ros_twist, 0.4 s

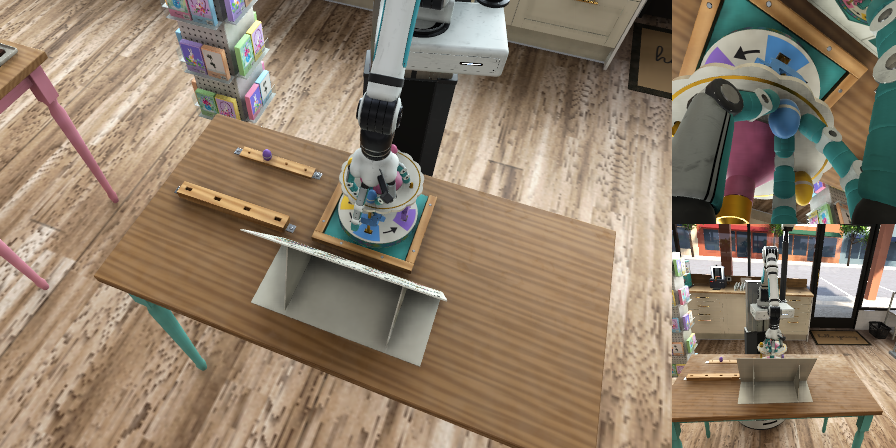R 526 -80 189, 0 0 -100, -58 -81 0, 24, tips 0 -20 146, 89 -29 145, 12 16 147, -11 16 146, -89 -29 145. Base. Camera 1189 -73 1061, -55 -7 -83, -13 99 -1

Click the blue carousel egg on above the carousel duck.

twist: {linear: {x: -0.011, y: -0.014, z: 0.099}, angular: {x: 0.01, y: -0.02, z: -0.02}}
gripper: {position: 0.034}
thumb: {thumb_x: 0.000, thumb_y: -0.018, thumb_z: 0.000}
index: {index_x: 0.035, index_y: -0.012, index_z: -0.021}
middle: {middle_x: 0.009, middle_y: 0.015, middle_z: 0.001}
ring: {ring_x: -0.009, ring_y: 0.013, ring_z: 0.001}
little: {little_x: -0.039, little_y: -0.013, little_z: -0.023}
cmd_vel: {linear: {x: 0.000, y: 0.000}, angular: {z: 0.000}}
